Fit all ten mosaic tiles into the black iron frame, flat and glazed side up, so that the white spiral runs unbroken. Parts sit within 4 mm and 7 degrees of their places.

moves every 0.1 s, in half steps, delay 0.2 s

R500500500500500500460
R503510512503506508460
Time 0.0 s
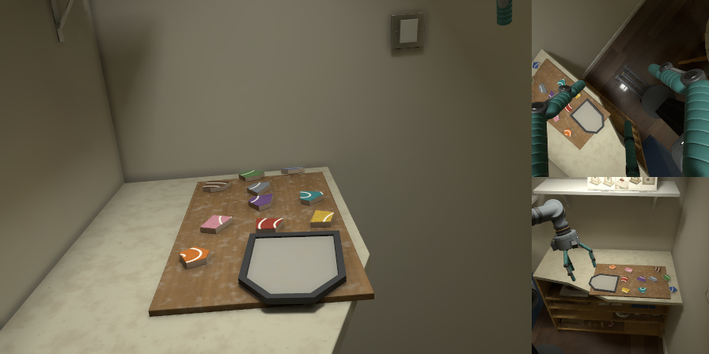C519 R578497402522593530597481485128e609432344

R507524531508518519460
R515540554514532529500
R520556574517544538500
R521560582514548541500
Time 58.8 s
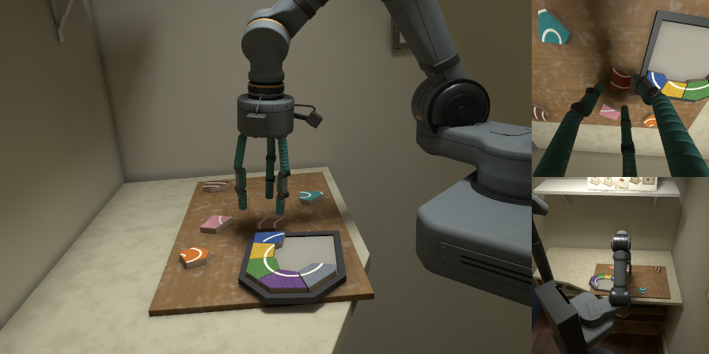C519 R492578448495600502575505435067e545475447

hold
hold
R500516500
R500532500500500500495
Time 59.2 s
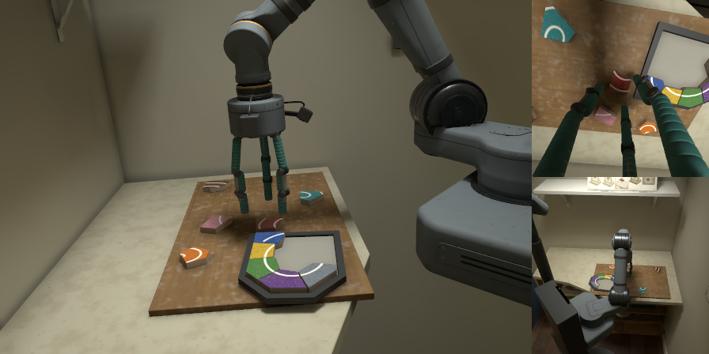C519 R492578448500600500578500437067e543475448

R500536500
R500534500500500500492
R502526500
R500514500500500500484
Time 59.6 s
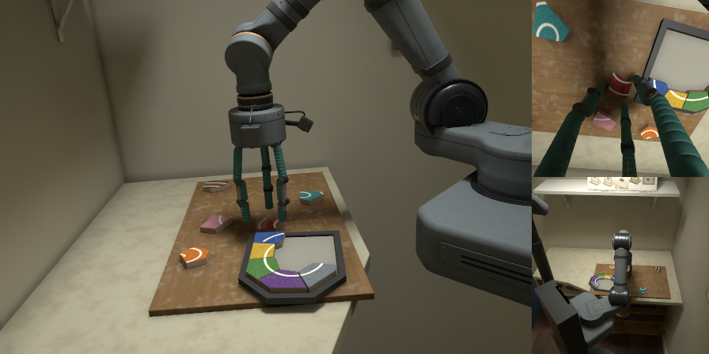C519 R492585448500600500578500437061e540477448

hold
R500498500
hold
hold
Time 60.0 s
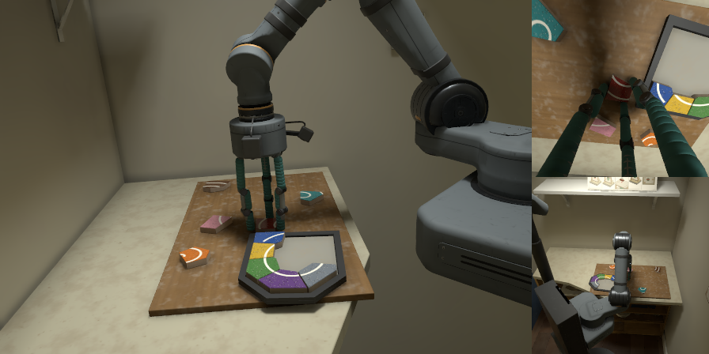C519 R492587448500600500578500437048e539478448

R500500500500500500493
hold
hold
R500498500
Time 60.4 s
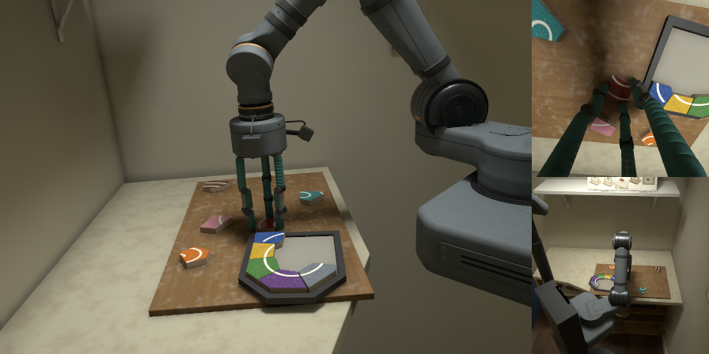C519 R492587448500600500578500437047e539478448

R500490500
R500480500
R500470500
R500464500
R500476500
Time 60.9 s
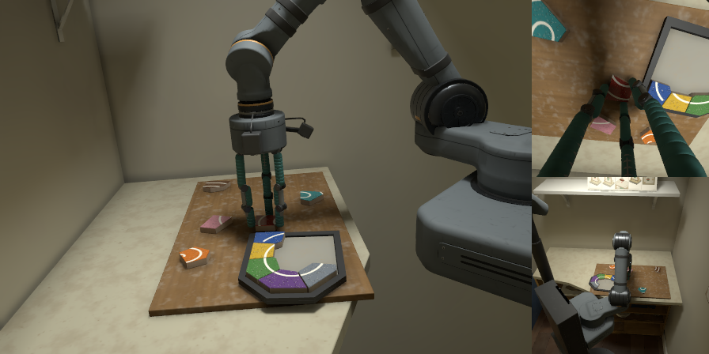C519 R492584448500600500578500437047e541477448

hold
hold
hold
hold
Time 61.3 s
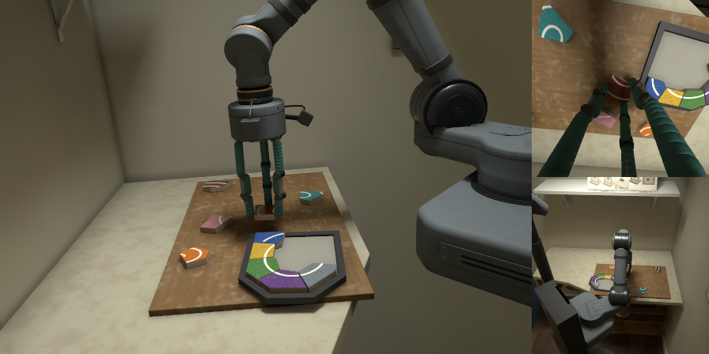C519 R492580448500600500578500437047e542476447

R502494496503518510500
R505488490506536519500
R512484481504554522500
R516486473498570520500
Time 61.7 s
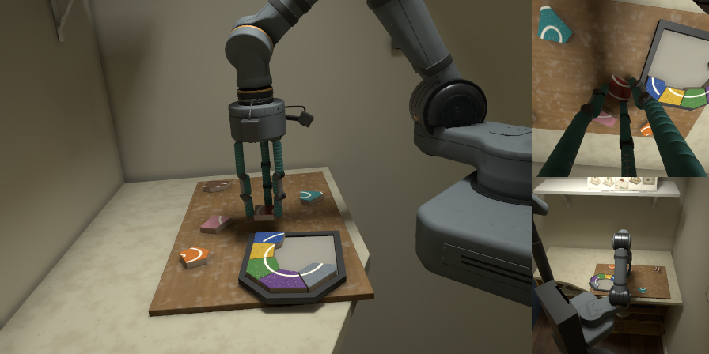C519 R492580447495600502572505430047e547474446

R521490468493578511500
R523494464490578503500
R525498462486578495500
R528500460487578491500
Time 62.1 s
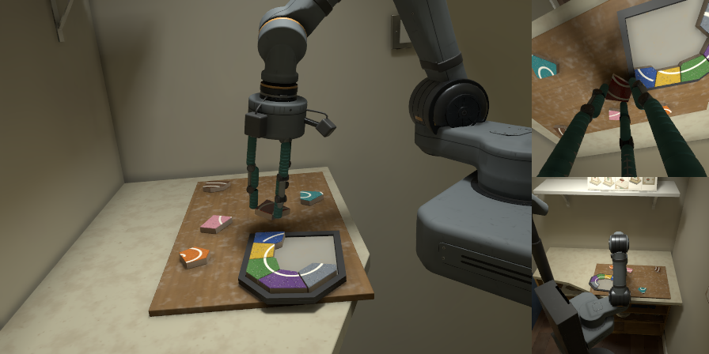C519 R496577441485599505527509404047e555470444

R526504460487580489500
R525510462489578489500
R523514470493570489500e486508495
R518514477497560492500
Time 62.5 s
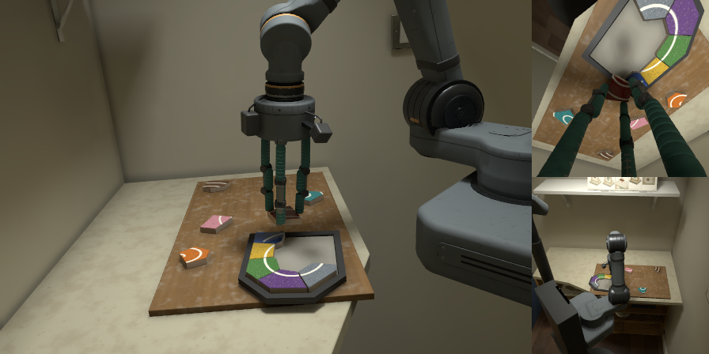C519 R502577432494600502469500405047e553470441

R511512487496542496500
R505510492498526498500
R502506496500512500500
R500502498500504500500
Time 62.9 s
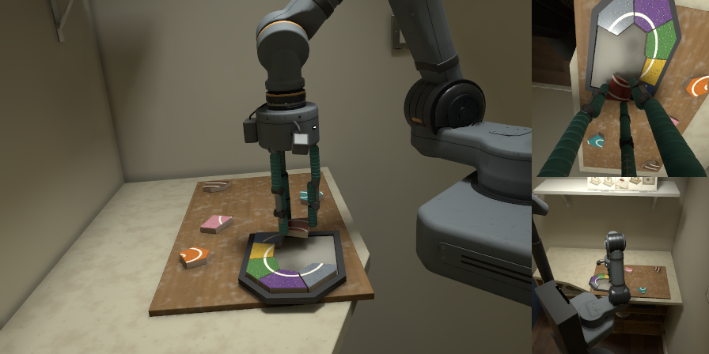C519 R505580428500600500435500424047e551472440

hold
hold
hold
R500504500
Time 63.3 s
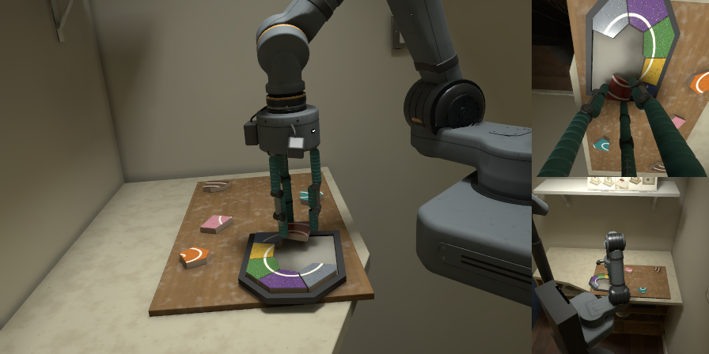C519 R505581428500600500432500427047e551472440

R500508500500502500500
R500508500
R500508500
R500508500
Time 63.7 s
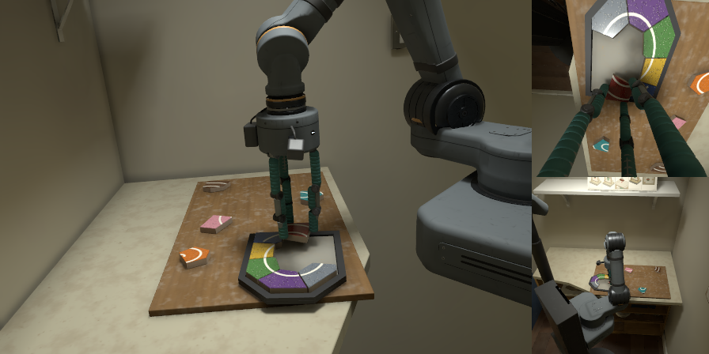C519 R505582428501600500431500427047e550472440

R500508500
R500508500
R500510500
R500510500
